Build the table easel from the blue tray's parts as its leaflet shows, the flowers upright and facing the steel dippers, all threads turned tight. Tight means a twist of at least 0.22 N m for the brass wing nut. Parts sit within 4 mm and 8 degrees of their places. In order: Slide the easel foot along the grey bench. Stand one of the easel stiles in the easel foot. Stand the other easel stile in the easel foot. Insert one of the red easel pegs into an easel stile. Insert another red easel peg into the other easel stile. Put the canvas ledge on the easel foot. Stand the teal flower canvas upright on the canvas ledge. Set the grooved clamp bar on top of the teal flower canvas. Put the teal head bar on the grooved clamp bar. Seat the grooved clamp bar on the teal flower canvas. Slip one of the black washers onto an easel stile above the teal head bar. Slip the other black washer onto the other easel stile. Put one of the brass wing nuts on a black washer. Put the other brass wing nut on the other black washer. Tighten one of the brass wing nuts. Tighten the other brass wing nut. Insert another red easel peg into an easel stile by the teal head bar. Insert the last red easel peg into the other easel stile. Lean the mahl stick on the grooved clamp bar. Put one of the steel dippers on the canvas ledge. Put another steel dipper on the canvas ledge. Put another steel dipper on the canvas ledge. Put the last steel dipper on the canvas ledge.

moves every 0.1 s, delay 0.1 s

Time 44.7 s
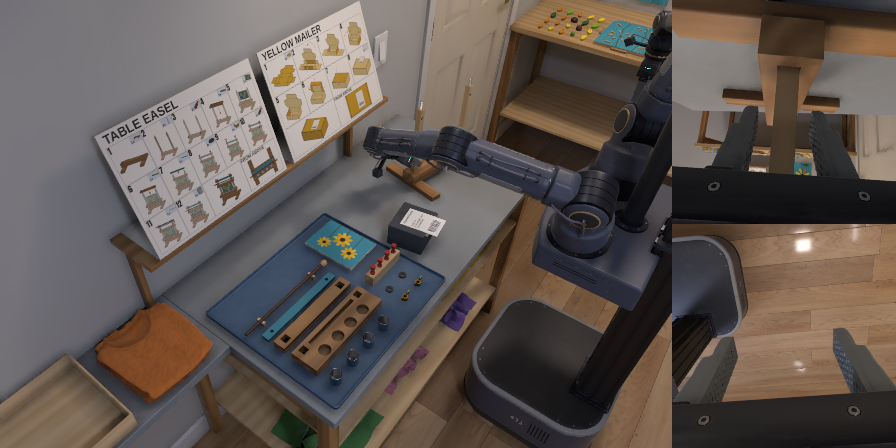C543 R741722632499600500563500578076e728626565 L565765607559566546438500578040e572693522

hold
hold
hold
hold
L493490492
L484481486
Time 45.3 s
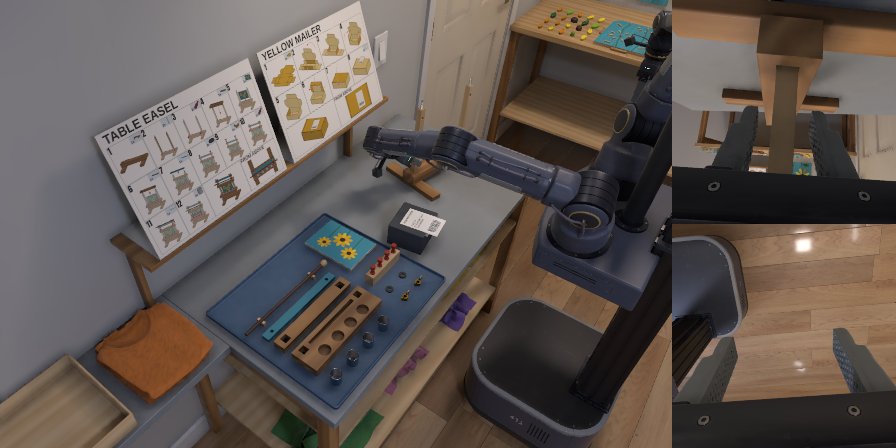C543 R741722632499600500563500578076e728626565 L564764606559566546438501578040e572693522

L479475482
L481476483500500500483
L484480483500502501500
L490488482500505501500
L494495472500510501500
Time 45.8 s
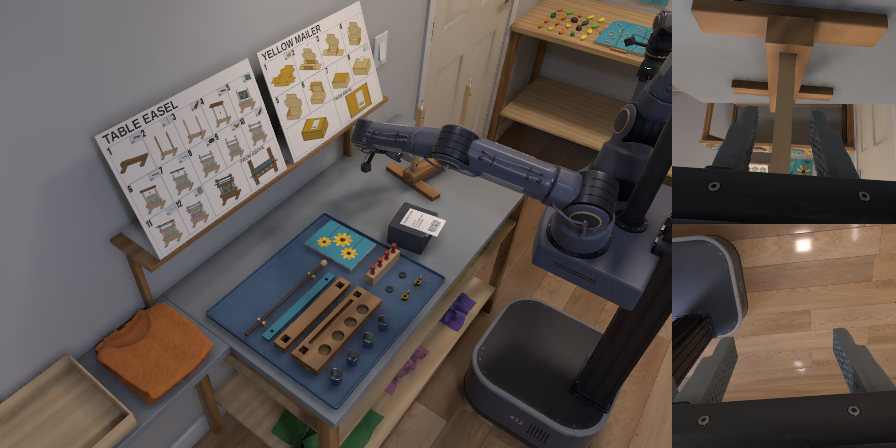C543 R741722632499600500563500578076e728626565 L555754598560567545440500580030e572690518

L495499459499515501500
L495502449499518502500e495505486
L495504443500520503500
L495505444500519503500
L494505446500518503500
